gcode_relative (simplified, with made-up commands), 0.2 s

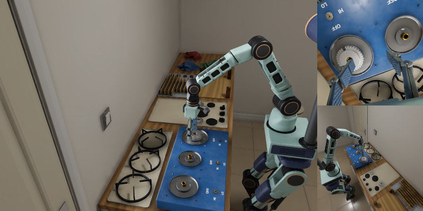R 497 140 1011, 0 1 -100, 14 99 0, 86. Base. Camera 339 1294 1886, 24 -82 -51, -97 -25 -5

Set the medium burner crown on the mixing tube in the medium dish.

G91 G1 X2.0 Y-47.8 Z-2.0 A0.0 B-0.2 C-2.6 S86.2
